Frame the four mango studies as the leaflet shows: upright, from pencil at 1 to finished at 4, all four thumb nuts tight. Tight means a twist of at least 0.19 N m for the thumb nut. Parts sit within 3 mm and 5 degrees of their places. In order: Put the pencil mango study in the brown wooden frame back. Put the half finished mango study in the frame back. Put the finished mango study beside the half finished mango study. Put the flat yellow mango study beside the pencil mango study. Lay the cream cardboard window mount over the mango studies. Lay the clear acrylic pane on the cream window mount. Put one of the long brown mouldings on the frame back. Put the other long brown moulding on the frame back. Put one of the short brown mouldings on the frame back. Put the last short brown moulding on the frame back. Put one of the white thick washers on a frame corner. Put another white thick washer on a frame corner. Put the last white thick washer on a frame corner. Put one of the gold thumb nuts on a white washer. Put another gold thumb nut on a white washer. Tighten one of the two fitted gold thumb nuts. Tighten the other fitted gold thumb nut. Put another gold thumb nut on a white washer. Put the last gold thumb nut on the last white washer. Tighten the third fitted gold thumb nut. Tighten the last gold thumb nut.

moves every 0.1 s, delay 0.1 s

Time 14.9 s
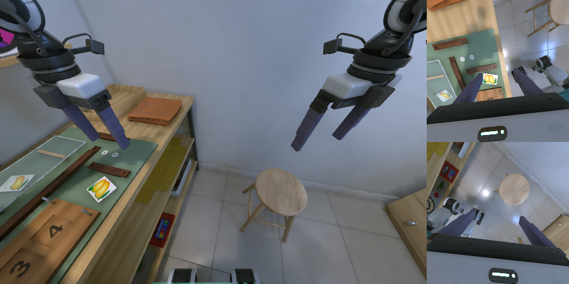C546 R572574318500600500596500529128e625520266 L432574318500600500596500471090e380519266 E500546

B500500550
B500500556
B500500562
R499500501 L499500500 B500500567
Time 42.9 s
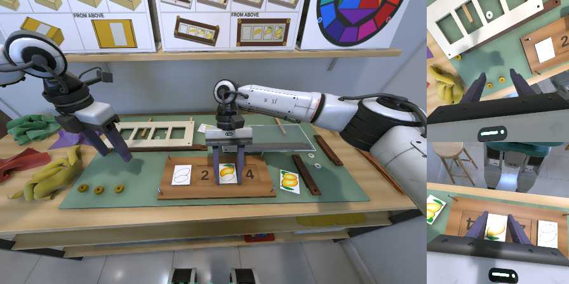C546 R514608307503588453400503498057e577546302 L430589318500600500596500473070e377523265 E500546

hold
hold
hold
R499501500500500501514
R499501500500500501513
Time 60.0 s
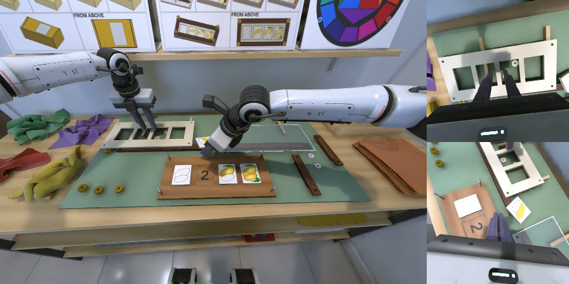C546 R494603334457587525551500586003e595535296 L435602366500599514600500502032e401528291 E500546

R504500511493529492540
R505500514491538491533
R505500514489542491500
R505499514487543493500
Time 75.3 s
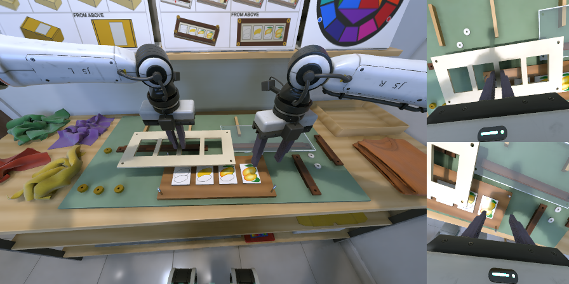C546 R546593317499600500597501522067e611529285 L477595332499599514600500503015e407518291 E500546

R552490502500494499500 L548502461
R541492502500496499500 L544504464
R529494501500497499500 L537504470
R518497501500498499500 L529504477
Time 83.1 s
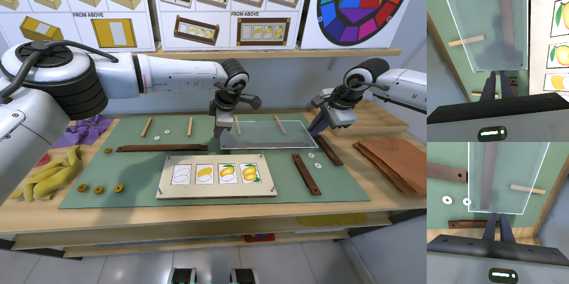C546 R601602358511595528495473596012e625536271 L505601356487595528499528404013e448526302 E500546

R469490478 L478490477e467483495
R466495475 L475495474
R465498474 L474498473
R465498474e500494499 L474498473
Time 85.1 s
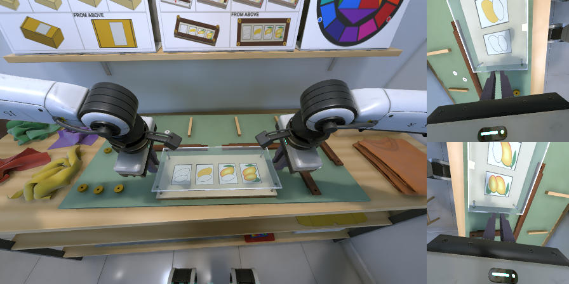C546 R553599317512595527495473596012e618531279 L456598315487595527499528404014e393516281 E500546

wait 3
R496499500500500502500 L504499500499501498500
R496499500499500502500 L504499500498501498500
R496500500498500502500 L504500500
R496502500 L504502500499501499500
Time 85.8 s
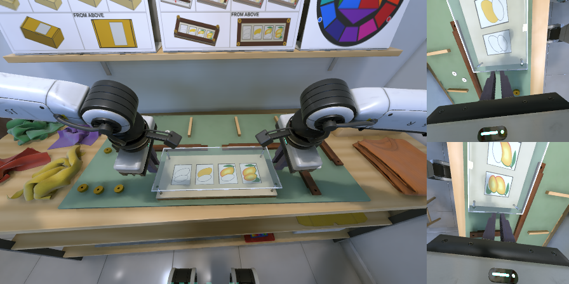C546 R553599317511596526495474597012e618531279 L456598315488596526499526403014e393517281 E500546

R496505500 L504505500
R496507500 L504507499
R496510500500499501500 L504510499500500498500
R496512500 L505511500
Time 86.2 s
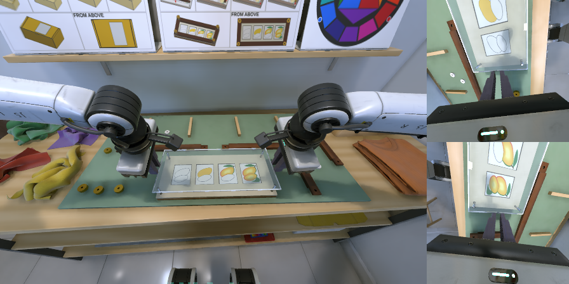C546 R553601317511596525495475597012e618532279 L456601315487596525499525403014e394518282 E500546

R496513500 L505513500
R496513500 L504513500
R495511500e500502501 L504511500
R495509500 L504509499
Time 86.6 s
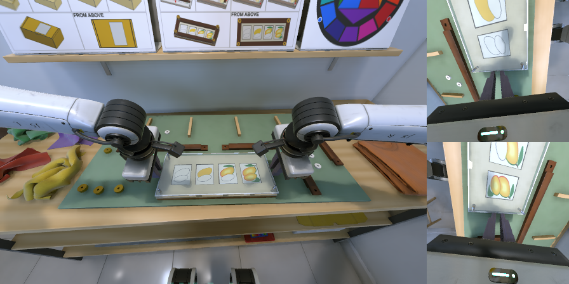C546 R553607317512596525495476597012e617535280 L456607315487596525499525403014e394520284 E500546

R496505500 L504505499
hold
L505500500
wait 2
R499500500 L501499500
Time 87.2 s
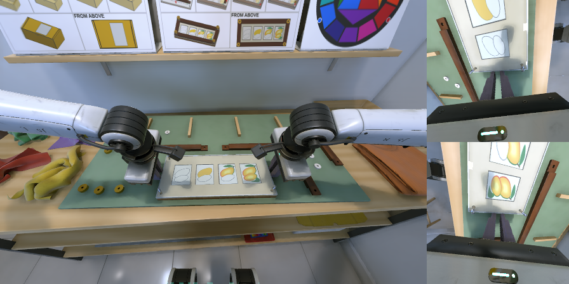C546 R553609317511596525495475597012e617535280 L456609315487596525499525403014e395522284 E500546

R502497500 L499496500
R504490500 L497489500
R504484500 L497484500
R502488500 L498489500
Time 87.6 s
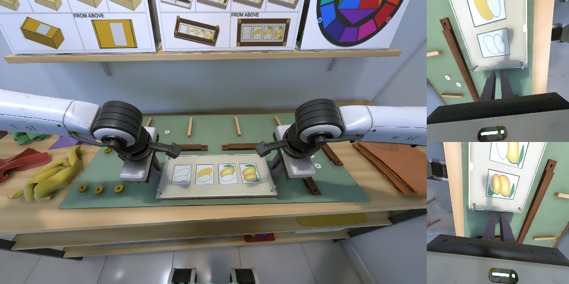C546 R554606317510596525495475597012e619535279 L456606315489596525499525403014e393521283 E500546

hold
hold
hold
R499493510498500501531 L494497500498493499500
R498485523495500502500 L487493501497483498500e496496494
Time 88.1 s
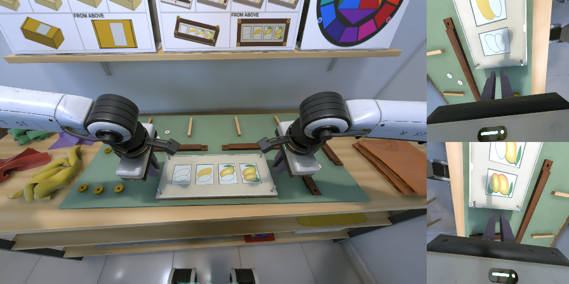C546 R554604317510596525495475597012e619533278 L455604315489596525499525403014e392520281 E500546

R496481539491501504500 L480488503495472497500e492495491
R496483551488501505500 L474485503494463495500e488498487
R495493550488501505500 L470483503494458493500e483500482
R496505541491501504500 L469483503495456492500e482502480
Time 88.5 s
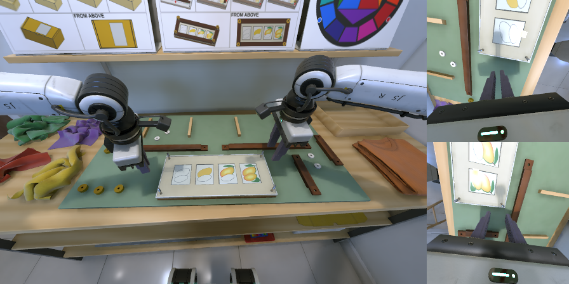C546 R553597333505599513497488599043e613531284 L447599316486598513538518409014e388519277 E500546

R498513530494500502500 L472483504496458492500e483502480
R499517521497500501500 L476485504498463493500
R499515513499500501500 L481488503499470494500
R500510508499500501500 L485491503500477496500
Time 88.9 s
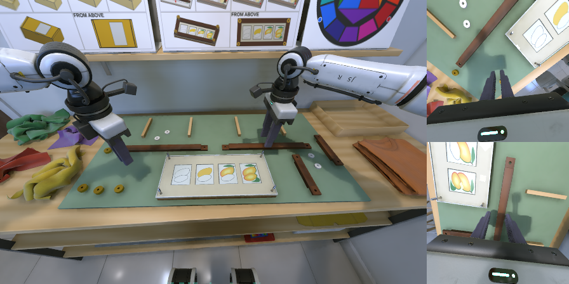C546 R552601346501600501497499600043e603534291 L435592317495600501585505448014e381520269 E500546

R500505504 L490494502500485497500
L494496502500491498500
L497498501
L499499500500499500500
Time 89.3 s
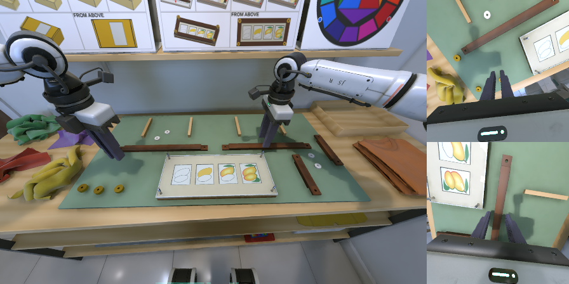C546 R552604348500600500497500600043e601535293 L430589318500600500596500472014e377521264 E500546

L500500500
hold
hold
R500506500
R500512501
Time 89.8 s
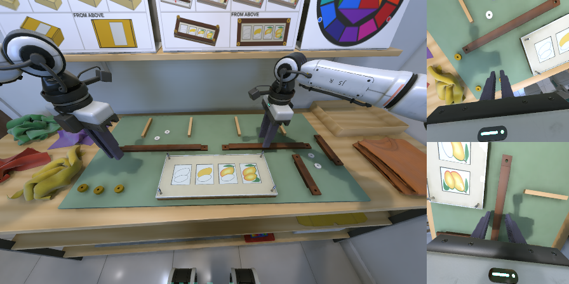C546 R552604348500600500497500600043e602535292 L430589318501600500596499473014e377521264 E500546

R500516501
R500516500
R500513500
R500509500
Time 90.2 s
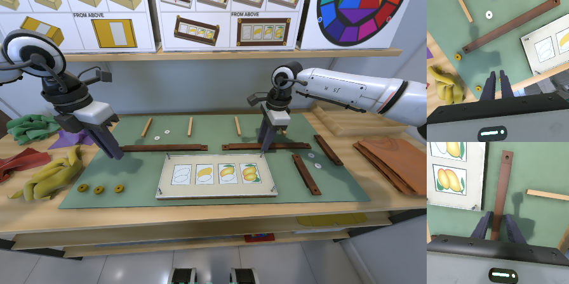C546 R552610349500600500497500600043e601538293 L430589318500600500596500472014e377521264 E500546

hold
hold
R500500500500500500493
hold
hold
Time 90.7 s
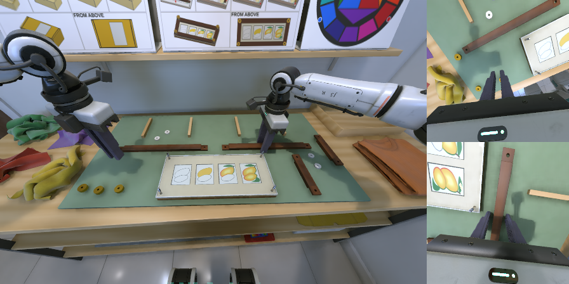C546 R552612349500600500498500600043e601539293 L430589318500600500596500472014e377521264 E500546

hold
R500500500500500500493
R500500500500500500493
R500500500500500500493
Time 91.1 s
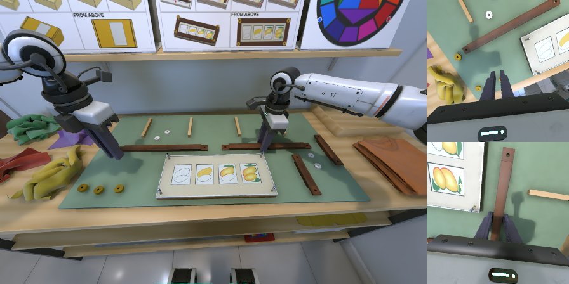C546 R552612349500600500497500600029e601539293 L430589318500600500596500472014e377521264 E500546

R500500500500500500493
R500500500500500500493
hold
R500500500500500500493
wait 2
R496493499
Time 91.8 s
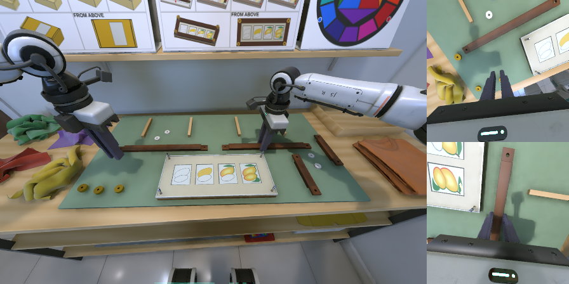C546 R552612349500600500497500600025e601539293 L430589318500600500596500472014e377521264 E500546

R490484496
R476471490
R462463484
R450467480
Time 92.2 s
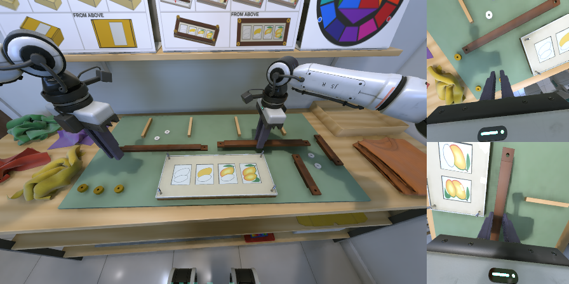C546 R544604346500600500498500600025e600536293 L430589318500600500596500472014e377521264 E500546

R443478477e468483512
R439489476e464488512
R438497475
R441503475
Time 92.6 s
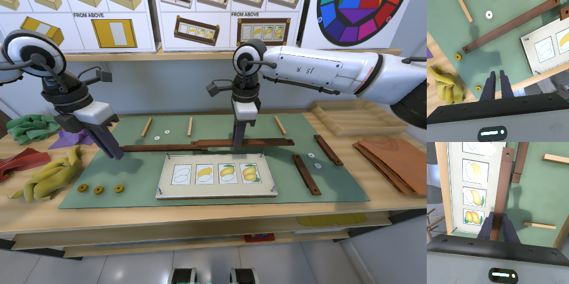C546 R519595336501600500498500600025e587529298 L430589318500600500596500472014e377521264 E500546

R446505478
R456504482
R467503487
R479502492
